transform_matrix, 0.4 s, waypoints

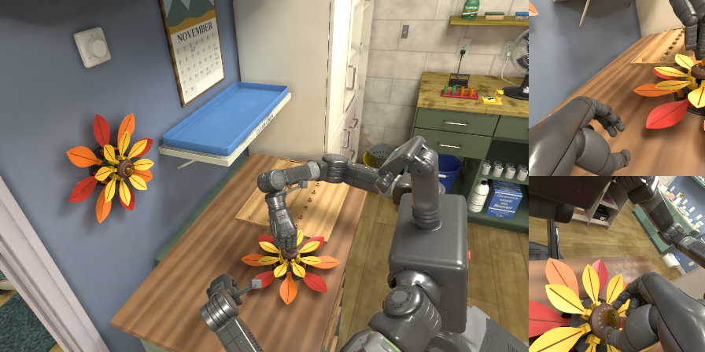R 447 42 99, -1 1 -100, -67 74 1, 17, tips 15 25 124, 15 69 125, 6 44 74, -10 41 66, -21 39 60. L 533 249 63, -8 -37 -93, -78 60 -17, 26, tips 15 -26 124, 24 -68 126, 6 -67 125, -10 -40 66, -21 -39 60. Base. Camera 145 752 920, 38 -73 -57, -90 -42 -6
right matrix: -0.745 -0.667 -0.010 0.447 -0.667 0.745 0.006 0.042 0.003 0.011 -1.000 0.099; gripper: 0.017; thumb: 0.015 0.025 0.124; index: 0.015 0.069 0.125; middle: 0.006 0.044 0.074; ring: -0.010 0.041 0.066; little: -0.021 0.039 0.060
left matrix: -0.620 -0.780 -0.083 0.533 -0.708 0.602 -0.370 0.249 0.339 -0.170 -0.925 0.063; gripper: 0.026; thumb: 0.015 -0.026 0.124; index: 0.024 -0.068 0.126; middle: 0.006 -0.067 0.125; ring: -0.010 -0.040 0.066; little: -0.021 -0.039 0.060
base: 0.000 0.000 0.000

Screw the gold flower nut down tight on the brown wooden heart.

right matrix: -0.105 -0.994 -0.008 0.447 -0.994 0.105 -0.003 0.041 0.004 0.008 -1.000 0.099; gripper: 0.011; thumb: 0.016 0.029 0.124; index: 0.015 0.065 0.125; little: -0.022 0.040 0.059
left matrix: -0.620 -0.780 -0.083 0.533 -0.708 0.602 -0.369 0.249 0.338 -0.170 -0.926 0.063; middle: 0.006 -0.068 0.125; ring: -0.010 -0.040 0.067
